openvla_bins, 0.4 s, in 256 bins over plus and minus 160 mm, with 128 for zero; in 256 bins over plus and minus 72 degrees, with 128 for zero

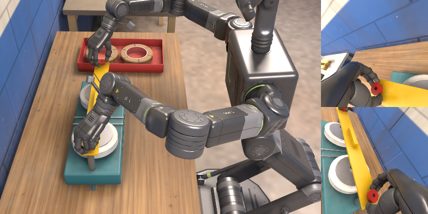R -239 -184 1473, -4 74 67, -71 45 -54, 33, tips 15 22 124, 23 68 126, 6 71 125, -10 41 66, -21 39 60. L -224 121 1142, -4 73 68, 72 -45 53, 25, tips 15 -25 125, 24 -65 126, 6 -65 126, -10 -40 66, -21 -39 59. Base. Camera 1851, 4 -73 -68

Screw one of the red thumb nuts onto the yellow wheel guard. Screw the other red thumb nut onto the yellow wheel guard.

128 129 128 126 171 167 19 129 145 124 127 120 126 128 121 126 128 128 126 129 128 126 129 129 128 126 171 167 15 131 100 115 126 142 122 127 140 122 128 128 126 129 127 126 128 128 128
